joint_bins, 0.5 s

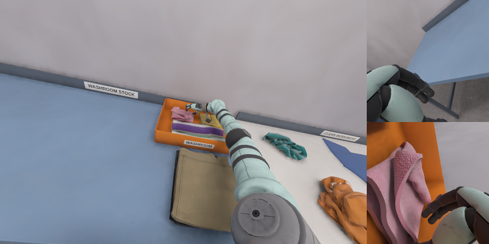R joints 54 73 -17 29 138 -59 -85, 641 -675 840, 52 -28 -80, 77 56 31, 40, tips 13 13 104, 18 65 105, 3 66 105. L joints 92 121 -62 122 107 -59 49, 500 401 1014, 18 0 -98, -98 1 -18, 36, tips 13 -15 105, 17 -63 105, 3 -63 105. Torso joints 126. Base. Head -46 23. Camera 214 -67 1246, 50 -66 -56, -68 -70 21

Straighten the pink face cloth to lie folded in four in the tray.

127 130 131 124 131 122 127 126 128 128 128 128 128 128 128 128 128 128 128 128 128 128 128 128 114 128 128 128 128 128 128 128 128 128 128 128 128 128 128 128
